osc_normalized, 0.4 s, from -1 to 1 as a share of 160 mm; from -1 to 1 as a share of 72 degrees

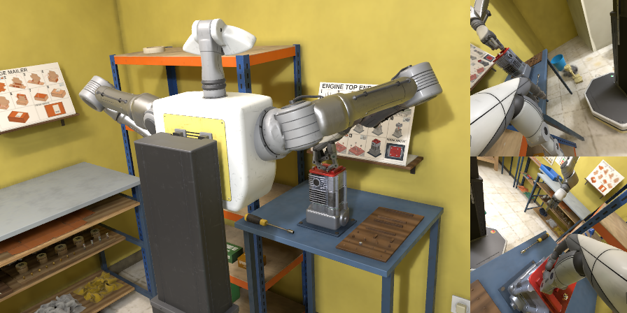R 555 -65 241, 3 -12 -99, -27 96 -12, 0, tips 18 41 124, 21 61 124, 7 48 68, -11 46 60. L 311 359 116, 0 0 -100, -30 95 0, 74, tips 9 10 133, 16 -112 134, 6 -47 81, -11 -43 72. Base. Camera -827 -788 817, 73 61 -31, 62 -78 -8

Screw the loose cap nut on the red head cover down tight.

[0.000, 0.000, 0.000, 0.010, -0.022, -0.212, 1.00, -0.013, -0.096, 0.043, -0.001, 0.078, 0.039, 0.000, 0.000, 0.000, 0.000, 0.000, 0.000, -0.002, 0.000, -0.001, 0.000, 0.000, 0.000, -0.43, 0.000, 0.000, 0.000, 0.000, 0.000, 0.000, 0.000, 0.000, 0.000, 0.000, 0.000, 0.000, 0.000, 0.000, 0.000]
